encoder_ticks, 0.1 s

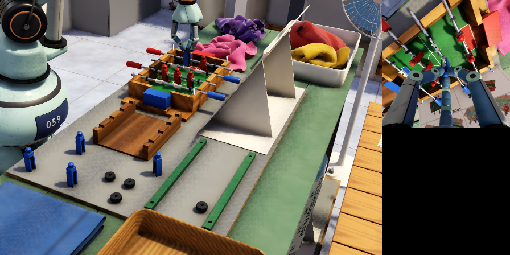R joints -52 22 104 -13 44 31, 299 385 148, 6 4 -100, 88 48 7, 8, tips 0 -13 146, 9 5 146, -10 6 146. Torso joints 230. Base. Camera 885 -962 726, -32 79 -52, 91 41 6
1460,2301,3233,1901,2553,2406,8,0,-13,146,9,5,146,-10,6,146,230,0,0,2048

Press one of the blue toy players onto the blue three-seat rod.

1460,2300,3235,1902,2549,2405,0,0,-1,140,-3,-4,139,6,-5,135,230,0,0,2048
